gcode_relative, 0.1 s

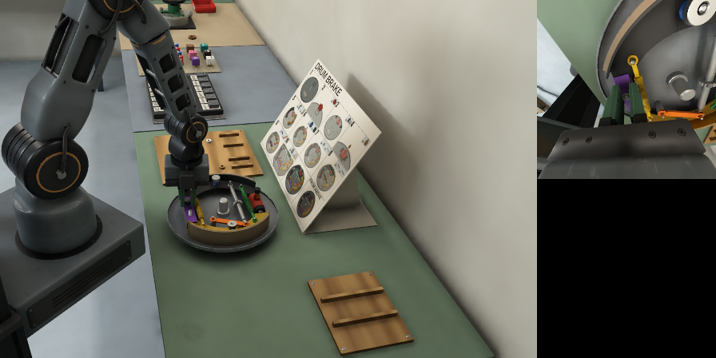R 348 -68 68, 0 0 -100, 68 -73 0, 12. Base. Camera -394 -749 807, 70 44 -56, 57 -82 7

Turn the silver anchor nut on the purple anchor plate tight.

G91 G1 X0.0 Y0.0 Z0.0 A-0.2 B0.1 C-12.1 S0.1
